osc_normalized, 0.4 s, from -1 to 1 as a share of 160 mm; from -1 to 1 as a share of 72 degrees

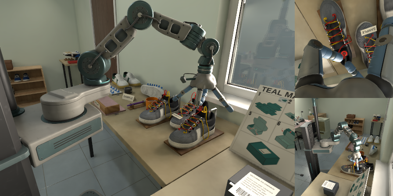R 481 -377 150, 0 0 -100, 100 9 0, 14, tips 0 -16 128, 123 0 139, 0 17 128, -124 0 139. Base. Camera -229 -583 456, 77 54 -35, 58 -82 0

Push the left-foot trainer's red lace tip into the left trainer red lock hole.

[0.001, 0.002, 0.122, 0.000, 0.000, 0.000, 0.83, 0.000, 0.000, 0.000, 0.000, 0.000, 0.000, 0.000, 0.000, 0.000, 0.000, 0.000, 0.000, 0.000, 0.000, 0.000]
